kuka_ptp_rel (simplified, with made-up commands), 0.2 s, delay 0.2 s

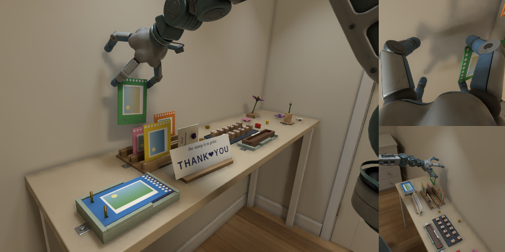R joints -31 47 24 85 -4 9 -130, 833 -71 1089, 86 -18 -48, -14 82 -55, 135, tips 0 -74 158, 80 0 156, 0 80 156, -74 0 157. Torso joints 540. Base. Camera 330 420 1106, 48 -83 -29, -86 -51 4

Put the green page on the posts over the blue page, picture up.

PTP_REL {A1 1.27, A2 -0.71, A3 -2.78, A4 -1.26, A5 -2.63, A6 8.11, A7 7.91}
GRIP(119.7)
SET_index({index_x -2.0, index_y 0.0, index_z -0.7})
SET_middle({middle_x 0.0, middle_y -2.2, middle_z -0.6})
